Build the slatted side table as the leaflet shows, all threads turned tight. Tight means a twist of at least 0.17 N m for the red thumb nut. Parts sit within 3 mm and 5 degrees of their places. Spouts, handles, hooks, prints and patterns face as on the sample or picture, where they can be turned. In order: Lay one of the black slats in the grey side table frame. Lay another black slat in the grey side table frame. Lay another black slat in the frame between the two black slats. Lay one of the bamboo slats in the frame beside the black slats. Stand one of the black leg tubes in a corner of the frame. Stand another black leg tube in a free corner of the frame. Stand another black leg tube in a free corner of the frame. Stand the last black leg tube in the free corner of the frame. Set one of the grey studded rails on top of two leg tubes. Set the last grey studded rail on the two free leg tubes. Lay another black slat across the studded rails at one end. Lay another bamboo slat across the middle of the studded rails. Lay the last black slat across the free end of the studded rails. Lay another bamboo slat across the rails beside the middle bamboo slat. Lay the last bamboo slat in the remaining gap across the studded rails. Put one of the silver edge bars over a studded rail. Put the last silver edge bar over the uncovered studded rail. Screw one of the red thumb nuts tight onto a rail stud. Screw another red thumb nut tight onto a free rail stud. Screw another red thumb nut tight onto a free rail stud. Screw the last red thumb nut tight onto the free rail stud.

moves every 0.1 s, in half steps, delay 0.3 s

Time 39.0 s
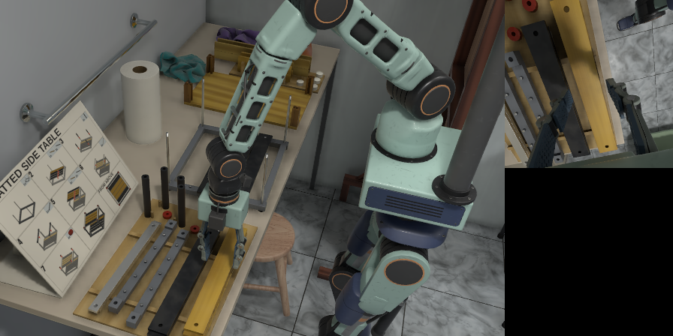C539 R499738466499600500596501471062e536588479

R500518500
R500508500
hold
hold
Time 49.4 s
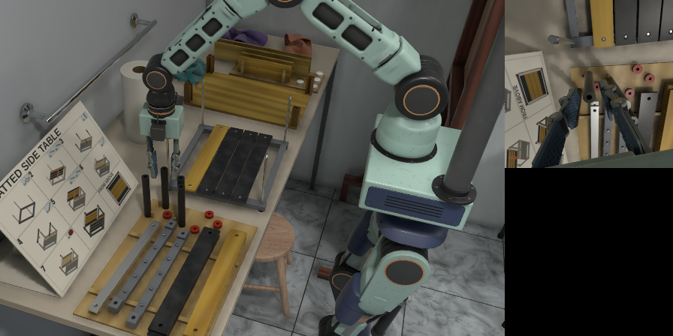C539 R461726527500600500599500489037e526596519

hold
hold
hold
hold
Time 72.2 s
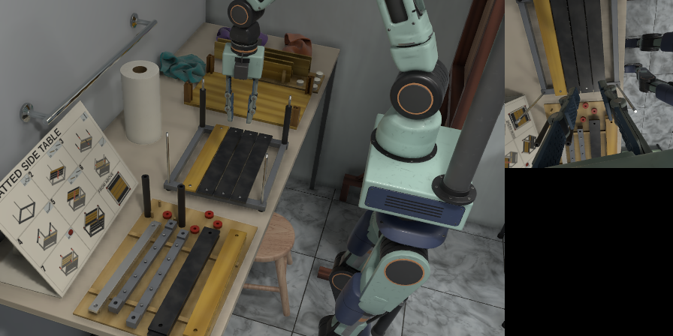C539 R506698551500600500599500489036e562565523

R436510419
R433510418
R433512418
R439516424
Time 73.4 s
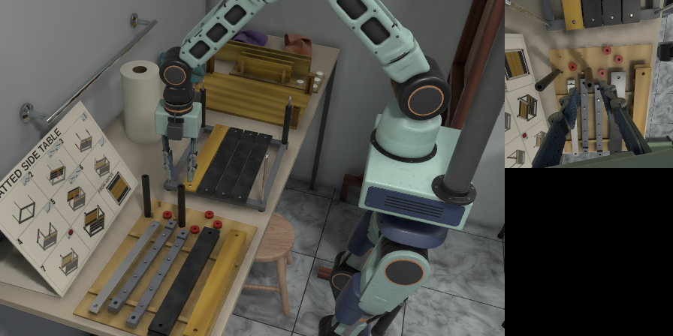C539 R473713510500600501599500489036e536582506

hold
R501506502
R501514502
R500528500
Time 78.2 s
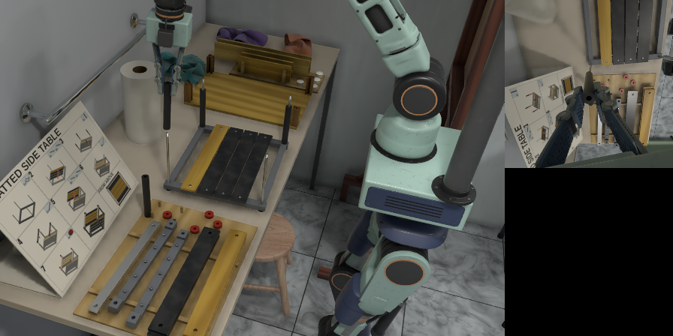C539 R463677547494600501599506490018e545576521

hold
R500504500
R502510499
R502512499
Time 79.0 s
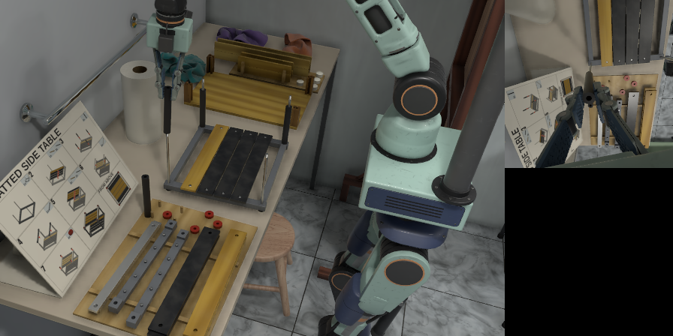C539 R463680547494600501599506490018e545576521

R500502500
hold
hold
R500504500
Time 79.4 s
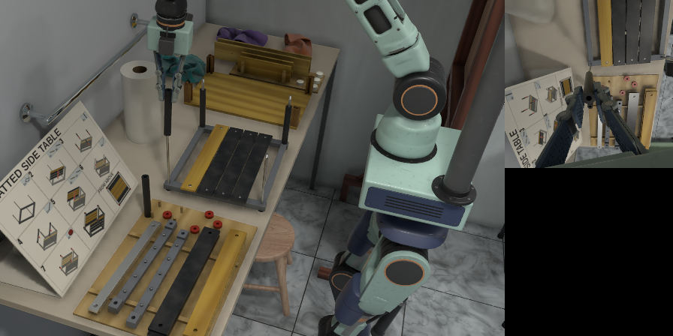C539 R463681547494600501599506490018e544576521

R502512499500502500500
R498520501499502498500
R496524500500500496500
R491532500500500491500
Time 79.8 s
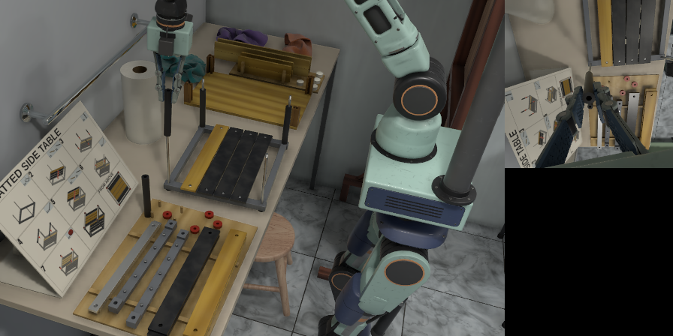C539 R463682547494600501599506490018e544577521

R489542501500500491500
R494558501
R498572501
R500582500
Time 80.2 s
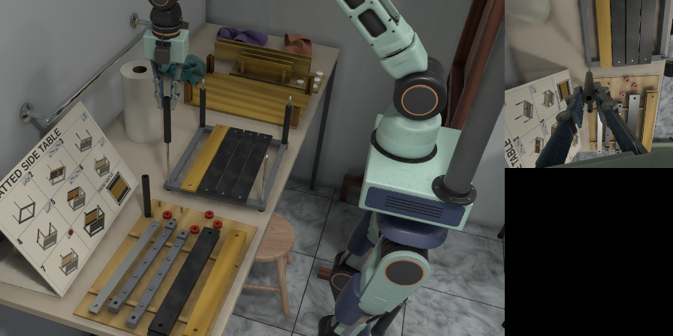C539 R462688547499600501599501489018e540580522

R500586500
R500582500e476534515
R500574500
R500556500
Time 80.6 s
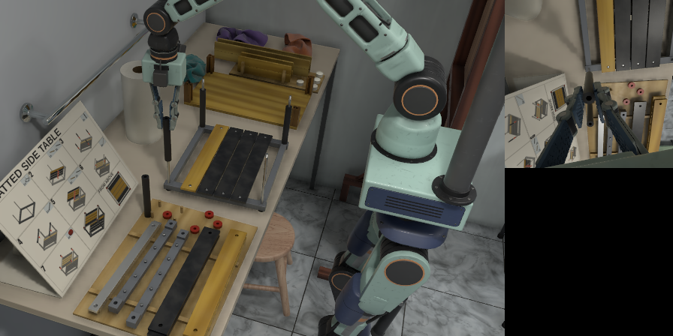C539 R461705548500600500599500489018e533588523

R500538500
R500524500
R500516500
R500508500
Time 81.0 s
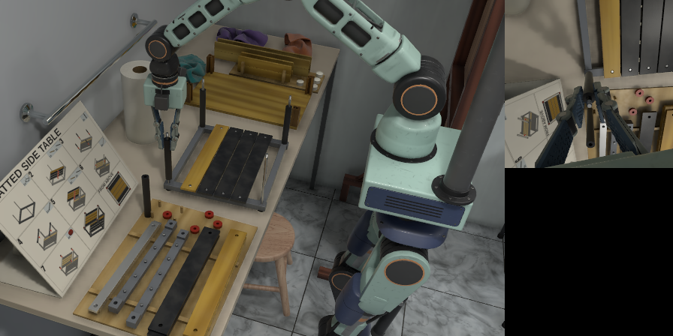C539 R461719548500600501599500489018e528595526

R500502500
hold
hold
R500500500500500500512
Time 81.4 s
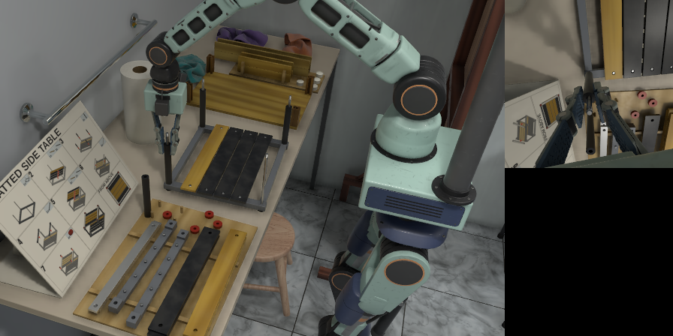C539 R461722548500600501599501489018e527597526

hold
hold
hold
hold
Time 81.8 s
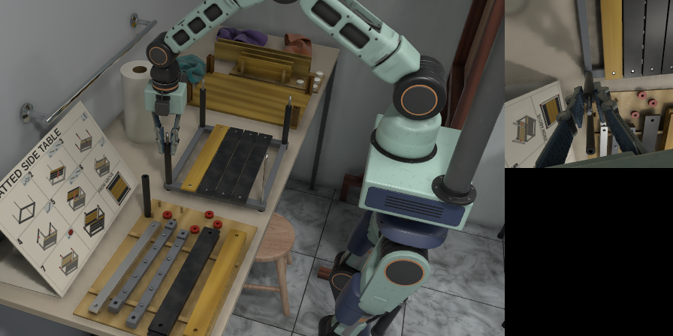C539 R461723548499600501599501489018e527597526

hold
hold
hold
hold
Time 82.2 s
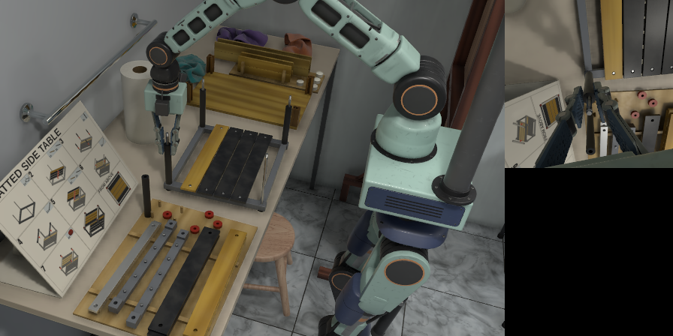C539 R461723548499600501599501489023e527597526

hold
hold
hold
R500490500500500500506
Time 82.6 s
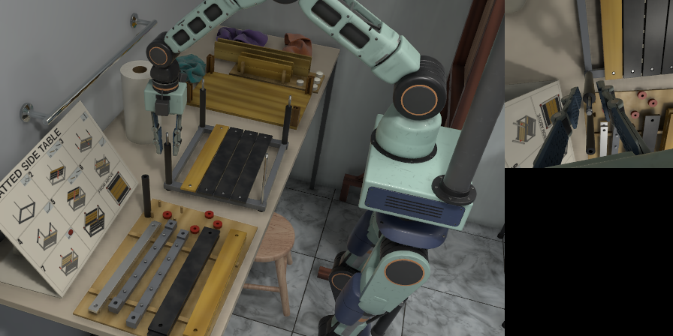C539 R461723548500600501599501489030e527597526

R500476500
R500462500
R500450500
R499436498
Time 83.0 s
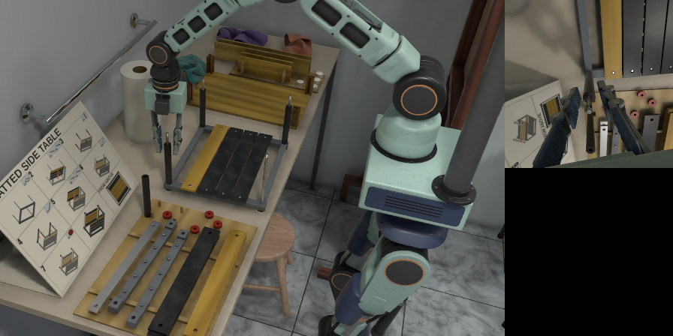C539 R461721548500600501599501489036e527597526

R498428492
R489438472
R479456448
R473484424
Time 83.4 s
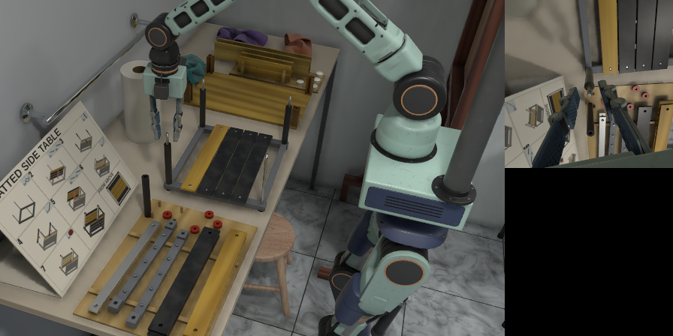C539 R461709547499600501599501489036e531591525

R468506411
R467520409
R469526417
R479540443
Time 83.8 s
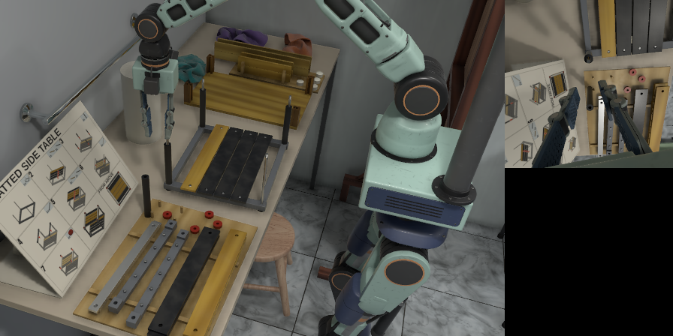C539 R456701534499600501599501489036e532588518

R491554471498498501500
R497546490
R499530498
R500514500
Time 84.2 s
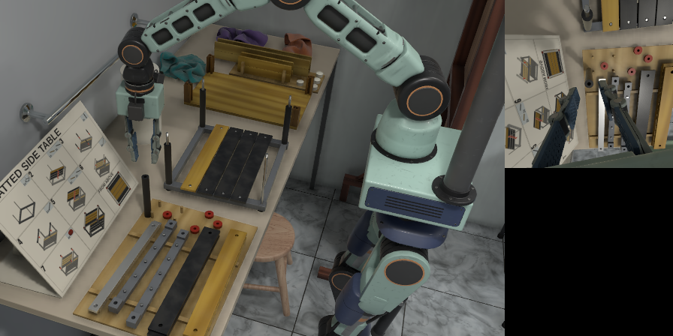C539 R451709519500600501599500489036e527593510

hold
hold
hold
R500506500
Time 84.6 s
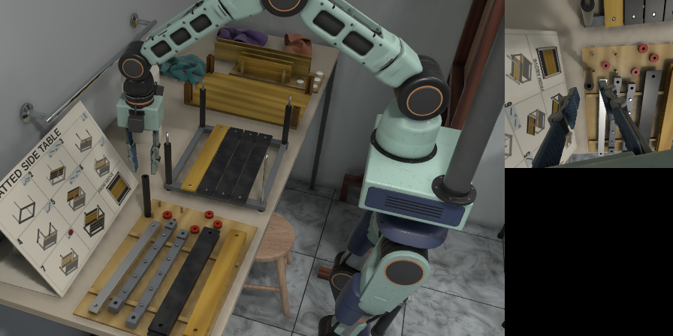C539 R450715518499600500599501490036e524597510

R500514500
R500528500
R498538501
R500540500
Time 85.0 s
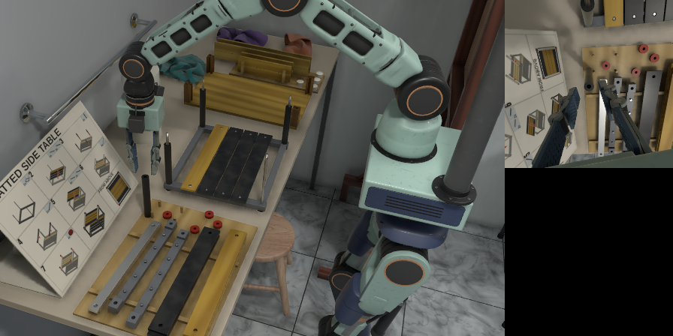C539 R450715518499600500599501490036e524597510

R500534500
R501526502
R500516500
R500508500
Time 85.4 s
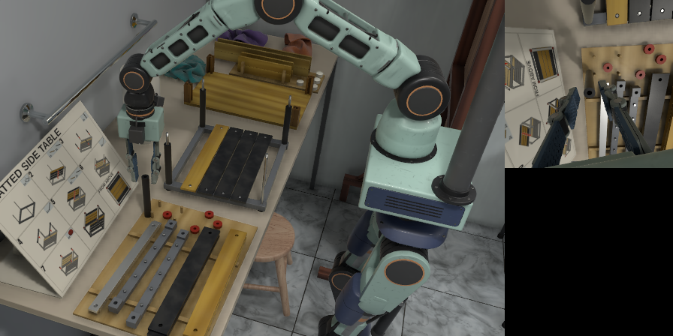C539 R450723518499600500599501490036e522601510

hold
hold
R500500500500500500478
hold
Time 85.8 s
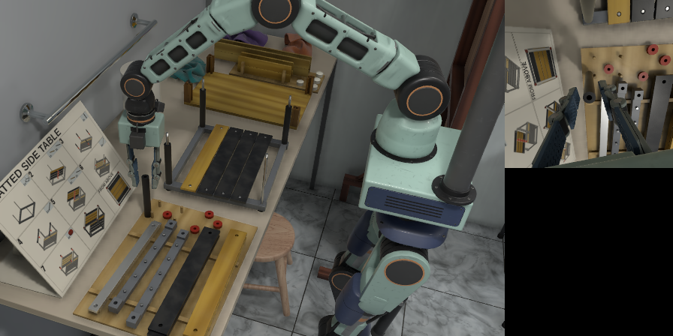C539 R450726518499600500599501490036e521603510

hold
hold
R500500500500500500494
hold
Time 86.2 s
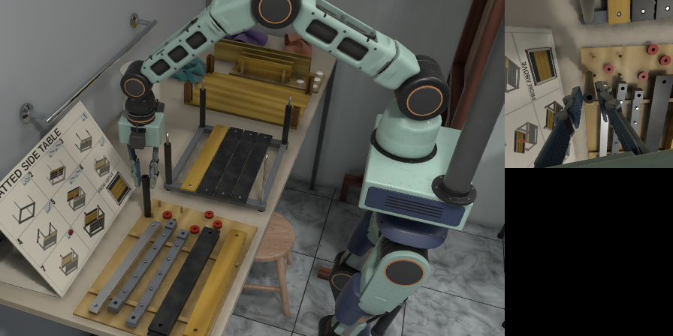C539 R450726518499600500599501490019e521603510

hold
hold
hold
hold
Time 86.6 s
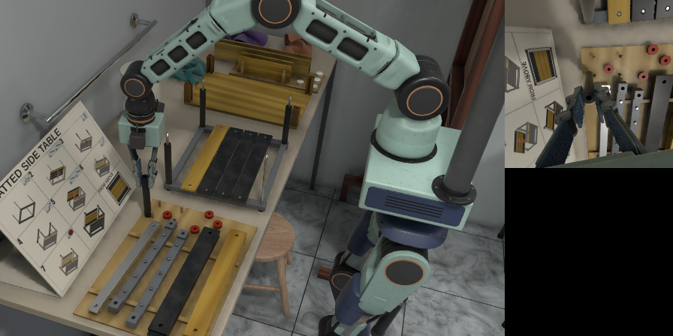C539 R450726518499600500599501490017e521603510

R500490500
R500478500
R500460500
R501444502
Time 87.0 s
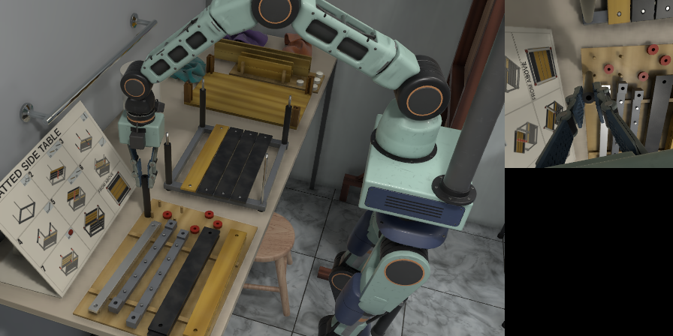C539 R450726518499600500599501490017e521603510

R505430502e522462507
R513426502
R534424504501500497500
R558428507
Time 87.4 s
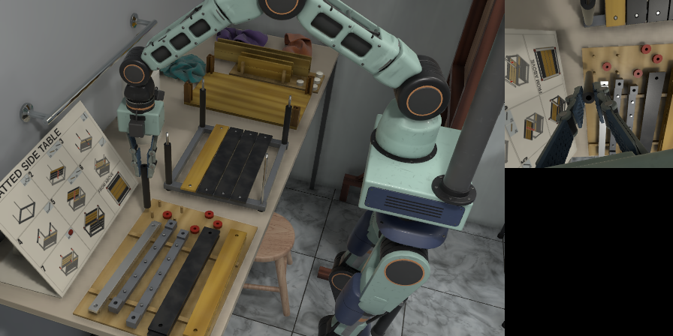C539 R450716518499600500599501490017e524598510

R579438512499500498500
R593452516498500496500
R595460517
R594462515500500496500
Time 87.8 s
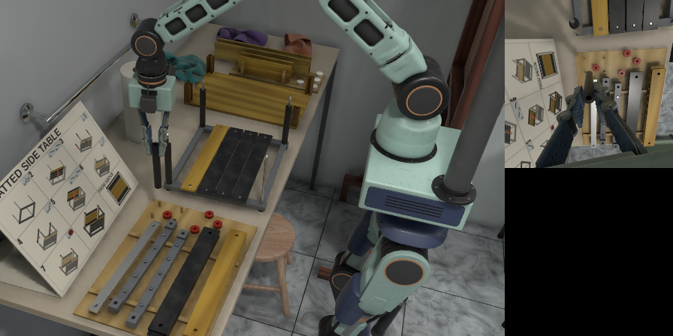C539 R460700519499600501599501490017e533586510

R596460514
R597460516500500496500
R596460519499500494500
R595460517
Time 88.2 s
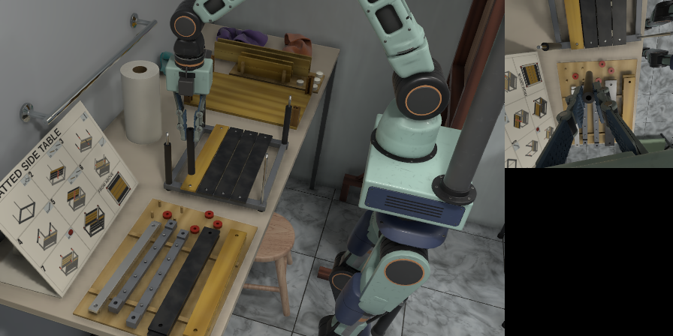C539 R481691523501600500599499490017e549571511

R594460515500500496500
R594460515
R587464515500500496500
R576470514
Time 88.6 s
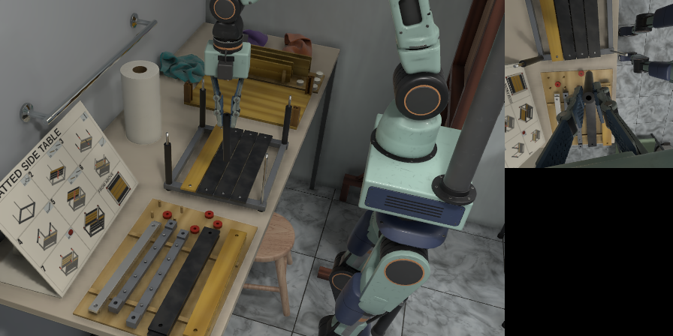C539 R502682526502600499599498490017e567561511

R556486511
R535502506
R515516503
R504520503
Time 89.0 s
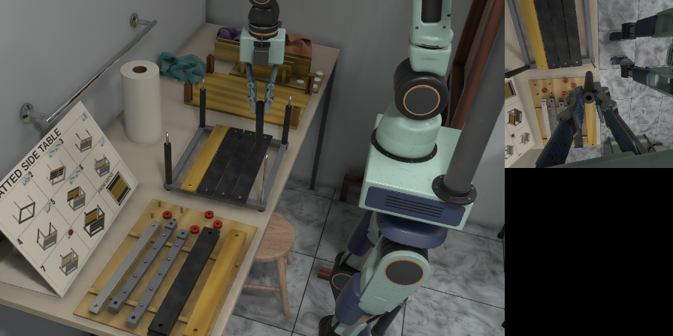C539 R520675529504600499599496490017e586556509

R501512502499502498500
R500504500
R500500500500500500500
hold
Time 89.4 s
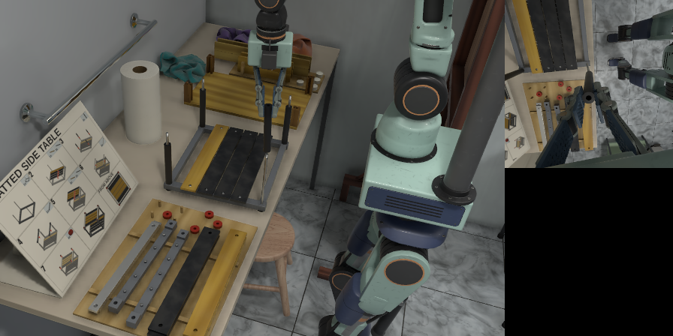C539 R523678530505600499599495490017e588556509

hold
R497504499
R497508499
R500510500501500502500
